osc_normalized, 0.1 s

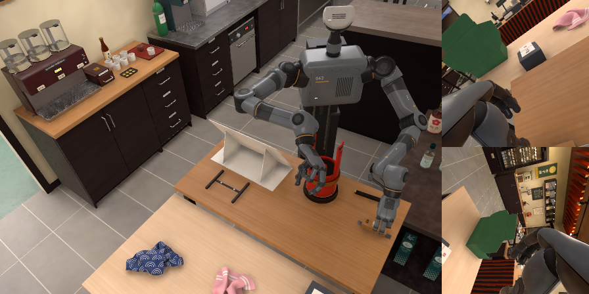R 756 -216 463, 53 -43 -73, 75 64 17, 48, tips 17 14 123, 26 79 124, 6 79 124, -13 41 67. L 681 105 113, 1 0 -100, -93 37 -1, 44, tips 17 -16 124, 26 -77 125, 6 -77 125, -13 -40 66. Base. Camera 1499 -364 1361, -73 -11 -68, -4 99 -12

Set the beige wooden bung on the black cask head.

[0.000, 0.000, 0.000, 0.000, 0.000, 0.000, -0.01, 0.000, 0.000, 0.000, 0.000, 0.000, 0.000, 0.000, 0.000, 0.000, 0.000, 0.000, 0.000, -0.049, 0.009, -0.038, 0.000, 0.000, 0.000, 0.08, 0.000, 0.000, 0.000, 0.000, 0.000, 0.000, 0.000, 0.000, 0.000, 0.000, 0.000, 0.000, 0.000, 0.000, 0.000]
